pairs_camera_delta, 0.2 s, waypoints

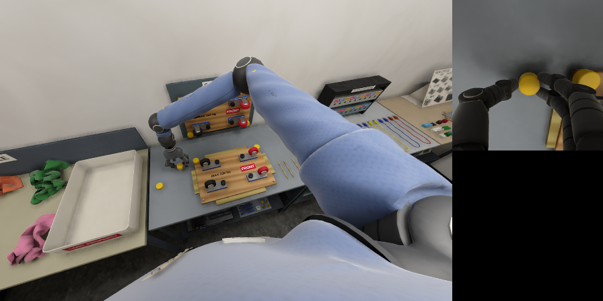R -297 95 956, 0 60 80, 96 -22 16, 30, tips 0 -26 176, 15 27 177, -15 26 178. Camera 855, 0 -61 -79

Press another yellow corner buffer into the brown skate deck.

position x=+17 y=+7 z=-31 rotation rx=-0.1 ry=+0.0 rz=+0.0 grip=-15 thumb thumb_x=+0 thumb_y=+12 thumb_z=-4 index index_x=+0 index_y=-10 index_z=-3 middle middle_x=+0 middle_y=-11 middle_z=-3
